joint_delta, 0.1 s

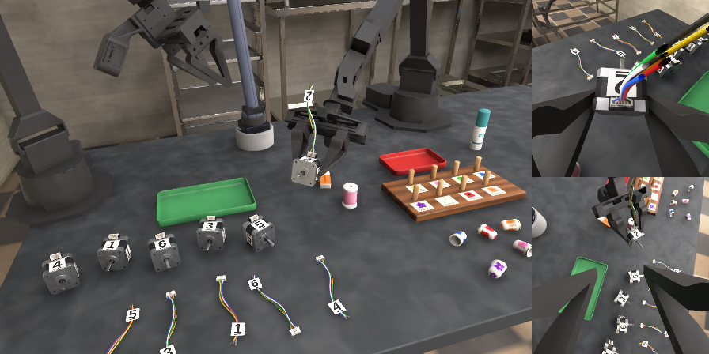R joints 38 -6 94 25 72 111, 322 -160 271, 2 53 -85, 97 19 14, 48. L joints 62 21 102 113 -8 76, 358 -25 102, 49 -64 -59, -77 -64 5, 42. Camera 865 -287 419, -82 29 -50, 37 93 -6

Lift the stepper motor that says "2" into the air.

R501598425553505458496 L465497513467600464496
